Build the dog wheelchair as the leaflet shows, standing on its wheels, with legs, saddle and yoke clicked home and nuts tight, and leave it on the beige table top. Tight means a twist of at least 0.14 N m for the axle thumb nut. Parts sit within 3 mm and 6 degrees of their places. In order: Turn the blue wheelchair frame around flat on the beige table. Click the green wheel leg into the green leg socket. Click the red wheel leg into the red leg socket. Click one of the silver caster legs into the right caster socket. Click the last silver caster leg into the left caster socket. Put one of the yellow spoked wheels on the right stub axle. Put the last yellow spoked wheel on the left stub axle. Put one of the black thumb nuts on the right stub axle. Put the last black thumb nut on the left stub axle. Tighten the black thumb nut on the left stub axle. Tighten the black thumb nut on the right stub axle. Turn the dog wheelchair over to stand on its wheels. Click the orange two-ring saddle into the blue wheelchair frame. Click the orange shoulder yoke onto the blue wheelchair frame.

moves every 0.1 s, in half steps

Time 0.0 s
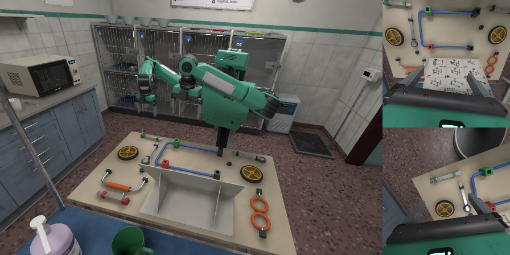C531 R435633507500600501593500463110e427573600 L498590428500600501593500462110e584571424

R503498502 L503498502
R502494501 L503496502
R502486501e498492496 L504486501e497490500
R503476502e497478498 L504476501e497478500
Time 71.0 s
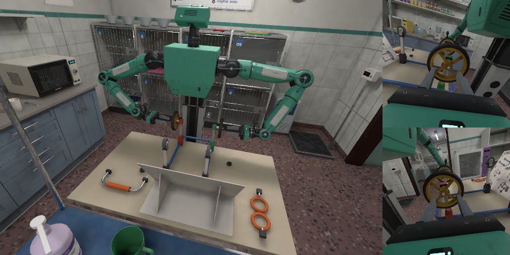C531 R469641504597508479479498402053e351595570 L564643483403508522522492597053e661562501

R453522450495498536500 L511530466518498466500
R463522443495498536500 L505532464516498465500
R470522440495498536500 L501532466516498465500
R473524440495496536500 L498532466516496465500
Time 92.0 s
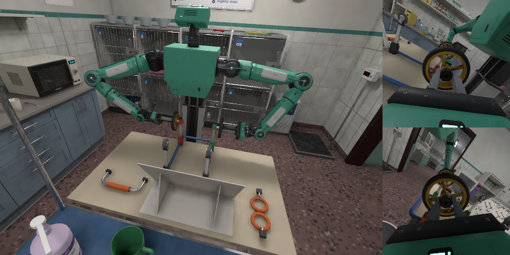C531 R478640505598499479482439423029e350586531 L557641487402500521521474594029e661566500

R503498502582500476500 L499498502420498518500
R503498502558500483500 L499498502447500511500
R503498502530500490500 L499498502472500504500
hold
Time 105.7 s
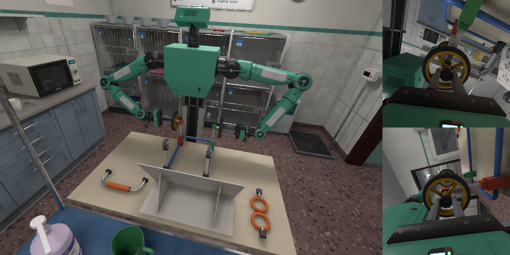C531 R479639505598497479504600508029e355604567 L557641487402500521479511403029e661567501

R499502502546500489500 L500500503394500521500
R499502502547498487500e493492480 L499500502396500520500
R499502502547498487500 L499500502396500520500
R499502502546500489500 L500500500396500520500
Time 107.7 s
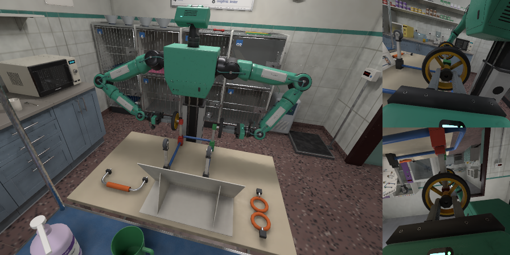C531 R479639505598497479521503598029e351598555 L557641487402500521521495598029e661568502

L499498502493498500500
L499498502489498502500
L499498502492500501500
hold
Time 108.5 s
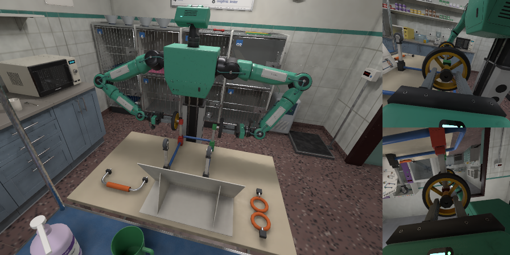C531 R479639505598498479521503598045e351598555 L556641487402501520520500598049e661567502

hold
R500498503
R500498503492500501500
R499498504457500511500
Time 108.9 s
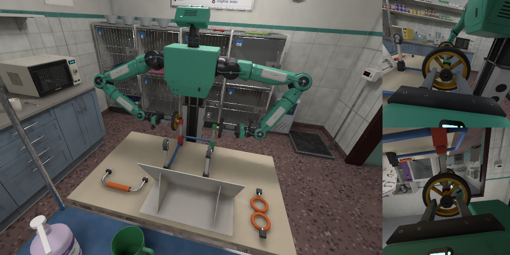C531 R479639505598497479521510597049e351598555 L557641487402500521521501598049e661567502

R499498504420500518500
R500498503402502522500
R500500503398502524500
R499500502398502524500
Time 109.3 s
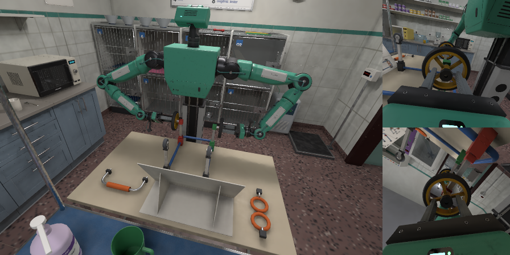C531 R479639505598497479516574565049e353601561 L557641487402500521521501598049e661567502

R499498502403500523500
R500498503428500516500
R502500501456502509500
R500500500480502503500
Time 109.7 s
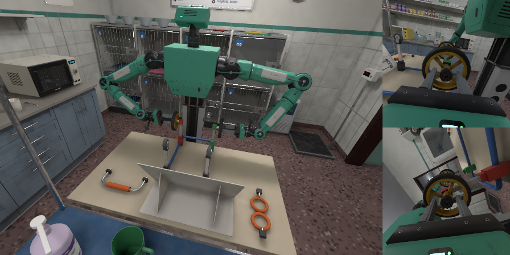C531 R479639505598497478508597524049e355604566 L557641487402500521521501598049e661567502

R499498502494500501500
hold
hold
R477500508 L525498496
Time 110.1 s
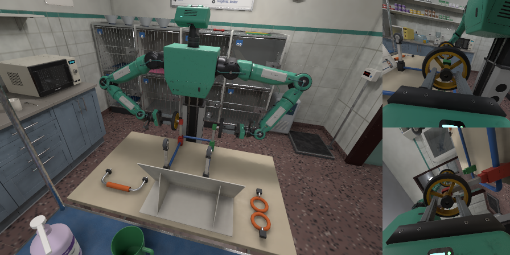C531 R479639505598497479508597523049e355604566 L557641487402500521521501598049e661567502

R456500512497500500500 L546504492
R456500512486500502500 L538534496500504497500
R471502509474500505500 L516570502501508496500
R480502503468502506500 L495592504503504500500
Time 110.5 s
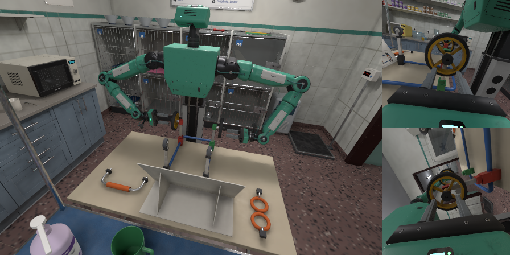C531 R470639507598497479505599510049e352598570 L564651486403502524524500597049e661571503

R486502502464502505500 L474594505503496502500
R488504503464502505500 L448566513
R490504503464502505500e502502507 L427530518500496500500
R492504504464502505500 L424508518500498500500
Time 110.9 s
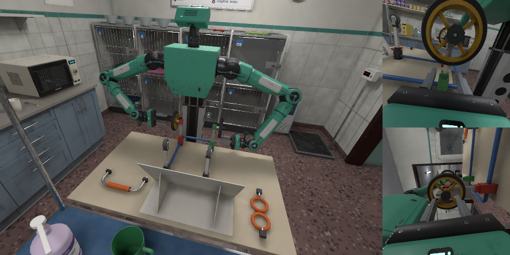C531 R468640507597495478501598483049e353598573 L552663489402499521521499598049e657590506

R495506504464504505500 L431502516
R498508503464504505500 L442500514
R499508504465502507500 L453498513
R499508504464502508500 L474498508
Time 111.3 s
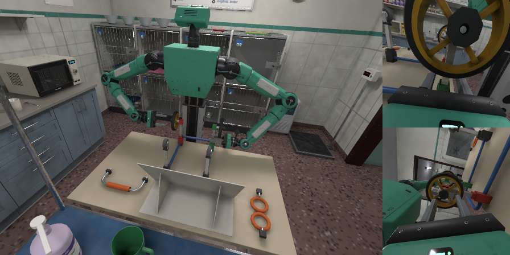C531 R467642507597493477496590457049e354600575 L540663491402499521521499598049e654597506

R499510504464502508500 L490498503
R502512504464502508500
R504512505464502508500
R505514504466502509500
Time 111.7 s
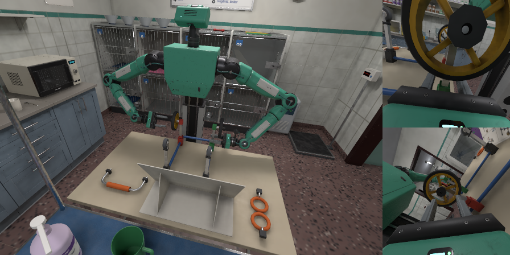C531 R468645508597493477490575435049e357603578 L539663491402500521521499598049e654598506

R505518504466502509500
R508520503466502509500
R508522503464500511500
R509524502464500511500
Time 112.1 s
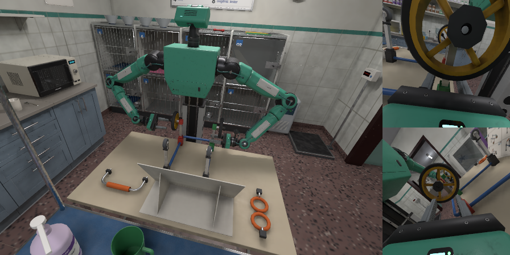C531 R469649508597494477485557419049e360607580 L539663491402500521521499598049e654598506

R510528500466500512500
R514530498466500512500e515526496
R515530496466500512500
R518530496464498511500
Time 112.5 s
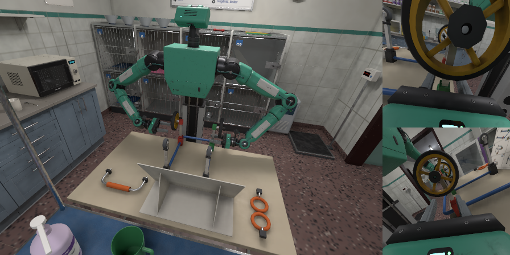C531 R472656507598496478480530407049e363613580 L539663491402500521521499598049e654598506

R520530497464498511500
R524528495466500509500
R529522494467500511500
R544512491477500508500
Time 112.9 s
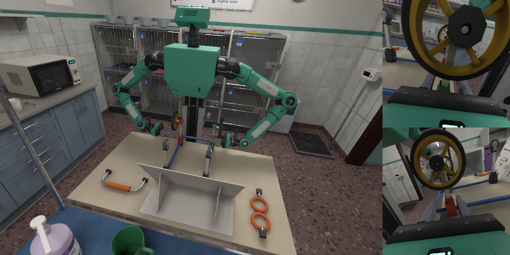C531 R478662505598498479480504402049e369620580 L540663491402500521521499598049e654598506

R560504487488500503500
R567500487
R563498489499500502500
R556498492
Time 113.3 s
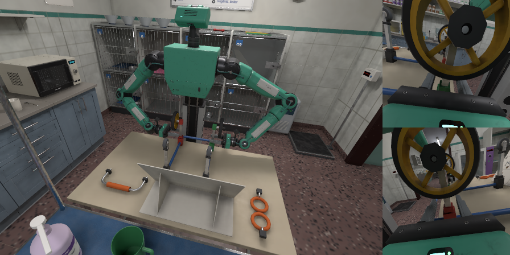C531 R492662502598498479479500402049e376629576 L540663491402500521521499598049e654598506

R545498493
R525498496
hold
hold
hold
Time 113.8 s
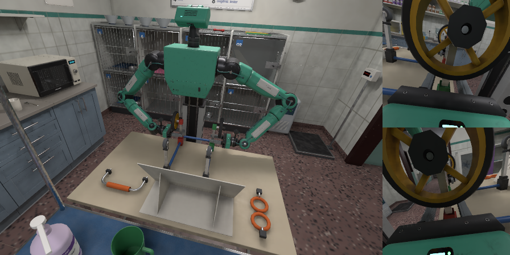C531 R497662501598498479479501402049e379632574 L540663491402500521521499598049e654598506

R499500502500500500460 L500498503500500500460
R499500502500500500460 L500498503500500500460
R499498502500500500462 L499498502500500500462
R500498503
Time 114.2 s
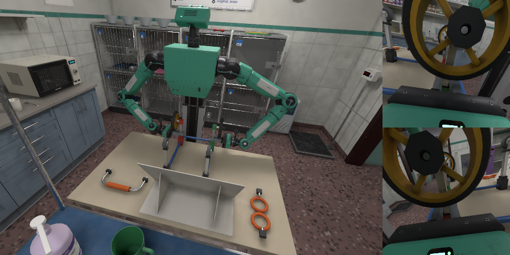C531 R497662501598498479479501402015e379632574 L540663491402500521521499598016e654598506

hold
hold
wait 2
R496464495507500498500 L495464494507500498500
R494428485515500496500e461472469 L491428486515500496500
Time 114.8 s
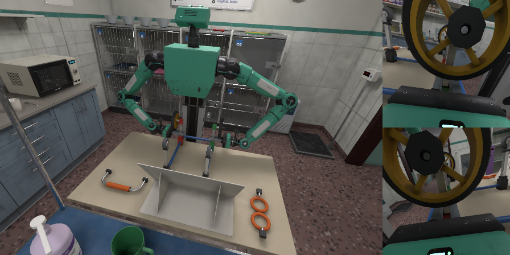C531 R497661501598498479479501402015e378631573 L540663491402500521521498598016e654596506

R488402476525500493500e449460452 L485404476524500495500
R485394469529500491500e449458445 L483396470528500493500
R486390465530500490500e453456443 L482394467530500493500
R485392464530500490500 L481396466530500493500
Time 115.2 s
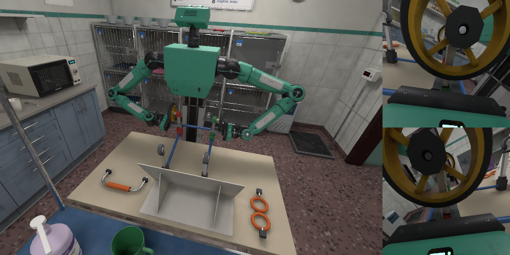C531 R493638494598499479480529406015e366622561 L537640484402500521520471594016e658583501

R486394462530502490500 L481400466532500494500
R486400462530502490500 L481404466532500494500
R487406460530502490500 L481410466530500493500
R487412460530502490500 L482418467530500493500
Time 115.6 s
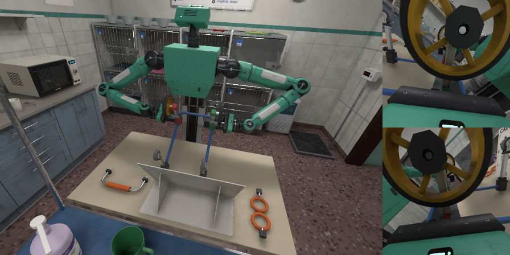C531 R490618486598499479483555418015e358610548 L533620475402500521518445582016e659573499

R487420463530502490500 L483426470530500493500
R491428466530504490500 L484432471530500493500
R492436467530504490500 L486440472530500493500
R492442467532504491500 L487446473530500493500
